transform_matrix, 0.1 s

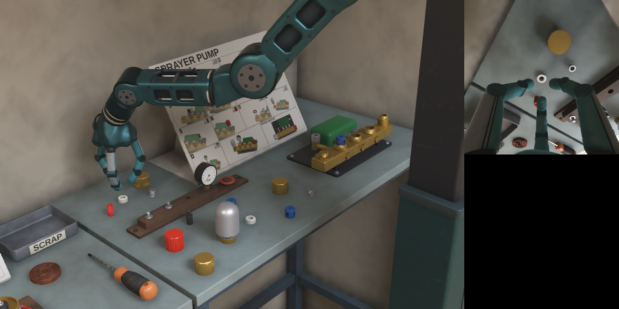R 547 274 57, -1 0 -100, -97 -24 1, 31, tips 0 -24 152, 20 12 153, -20 12 152. Base. Camera -550 897 707, 68 -59 -44, -67 -74 -3
matrix: 0.241 -0.970 -0.005 0.547 -0.970 -0.241 0.000 0.274 -0.001 0.005 -1.000 0.057; gripper: 0.031; thumb: 0.000 -0.024 0.152; index: 0.020 0.012 0.153; middle: -0.020 0.012 0.152
base: 0.000 0.000 0.000

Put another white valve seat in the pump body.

matrix: 0.239 -0.971 0.000 0.547 -0.971 -0.239 0.003 0.273 -0.003 0.000 -1.000 0.054; index: 0.021 0.012 0.153
